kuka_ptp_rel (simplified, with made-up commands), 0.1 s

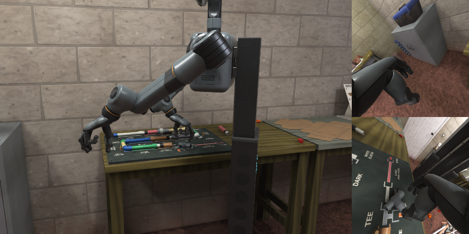R joints 43 48 -84 108 -94 82 64, 213 -98 77, -1 0 -100, -100 -3 1, 53, tips 17 15 123, 27 84 125, 6 84 124, -13 40 66. L joints -59 82 17 128 30 -31 58, 385 456 184, 0 1 -100, -99 -14 0, 56, tips 16 -11 123, 27 -83 124, 6 -83 124, -13 -40 67. Torso joints 783. Base. Camera -176 1362 543, 28 -93 -23, -96 -28 0

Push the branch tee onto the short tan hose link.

R: PTP_REL {A1 0.91, A2 -1.04, A3 -0.96, A4 -0.04, A5 -0.82, A6 1.44, A7 -2.01}
R: GRIP(55.2)
R: SET_thumb({thumb_x 0.3, thumb_y -3.5, thumb_z -0.2})
R: SET_ring({ring_x 0.1, ring_y 0.5, ring_z 1.0})
L: GRIP(56.4)
